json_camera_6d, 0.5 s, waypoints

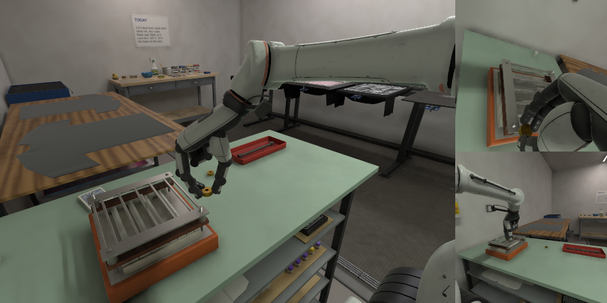R -50 82 540, 6 90 42, -100 5 2, 16, tips 22 44 177, 35 83 179, 9 81 178, -15 61 79, -31 60 72. Base. Camera 468, -2 -91 -42
{"arm": {"position": [-0.050, 0.082, 0.540], "rotation": [0.003, 0.423, -0.906, -0.998, 0.052, 0.021], "gripper": 0.016, "thumb": [0.022, 0.044, 0.177], "index": [0.035, 0.083, 0.179], "middle": [0.009, 0.081, 0.178], "ring": [-0.015, 0.061, 0.079], "little": [-0.031, 0.060, 0.072]}, "base": [0.000, 0.000, 0.000]}

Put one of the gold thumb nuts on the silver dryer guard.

{"arm": {"position": [-0.068, 0.105, 0.536], "rotation": [-0.050, 0.424, -0.904, -0.998, 0.021, 0.065], "gripper": 0.002, "thumb": [0.022, 0.056, 0.174], "index": [0.033, 0.077, 0.176], "middle": [0.008, 0.076, 0.176], "ring": [-0.015, 0.062, 0.079], "little": [-0.031, 0.060, 0.072]}, "base": [0.000, 0.000, 0.000]}
